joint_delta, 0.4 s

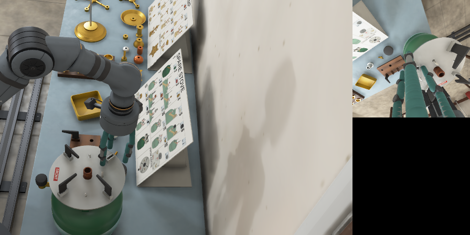R joints 24 -37 32 93 -22 69 -19, 571 9 273, -5 -6 -100, 26 -96 4, 60. Torso joints 830. Camera 568 -783 1391, 13 64 -76, 99 -3 15

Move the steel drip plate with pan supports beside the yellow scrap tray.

R501499501502502496501460
